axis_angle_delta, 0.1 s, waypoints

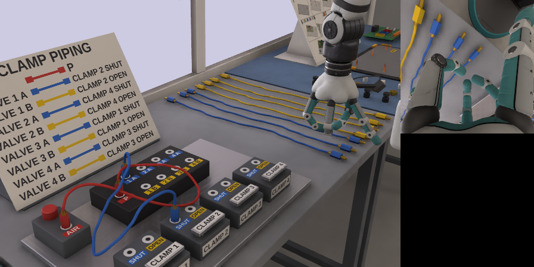R 393 -120 63, -1 1 -100, 33 94 0, 18, tips 0 -17 132, 109 -35 133, 10 14 133, -10 13 132, -112 -36 130. Base. Camera -2 843 558, 57 -69 -45, -77 -64 -1

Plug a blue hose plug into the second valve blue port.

position: 0.0 0.0 -2.0; rotation: -0.05 -0.03 1.00 8.3; gripper: 1.8; thumb: 0.0 0.0 0.0; index: 0.5 -0.2 -0.5; middle: 0.0 0.0 0.0; ring: 0.0 0.0 0.0; little: -0.1 0.0 -0.1
base: 0.0 0.1 0.0
